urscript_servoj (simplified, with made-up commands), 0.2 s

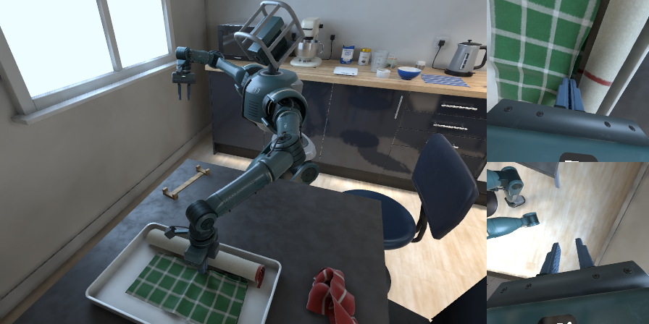R joints 113 64 -89 115 -72 95 -32, 403 -249 241, 11 14 -98, 99 -9 10, 30. L joints 102 71 -125 57 -70 71 -54, 448 616 28, 6 -4 -100, -57 -82 0, 2. Torso joints 273. Base. Camera 466 1124 705, -22 -81 -54, -96 26 0
right: servoj([1.9678, 1.1117, -1.5589, 2.0029, -1.2564, 1.6520, -0.5563])
right: rq_move(185)
left: servoj([1.7861, 1.2362, -2.1800, 0.9876, -1.2205, 1.2324, -0.9391])
left: rq_move(250)
set_torso([0.273])
set_base([0.000, 0.000, 0.0000])

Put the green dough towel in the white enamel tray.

left: servoj([1.7740, 1.2361, -2.1640, 1.0028, -1.2346, 1.2256, -0.8624])
left: rq_move(255)
set_base([0.000, 0.000, -0.0001])
